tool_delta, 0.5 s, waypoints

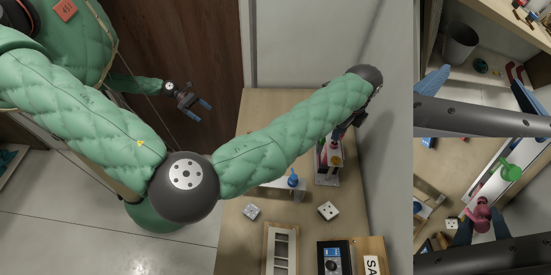R 294 688 468, 0 100 1, 74 0 67, 31. L -174 938 830, 75 44 -50, -38 -33 -86, 110. Base. Camera 1693, -14 80 58, 99 17 0

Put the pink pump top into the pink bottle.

R500500544500500480490 L500500500500501500500 B500500500
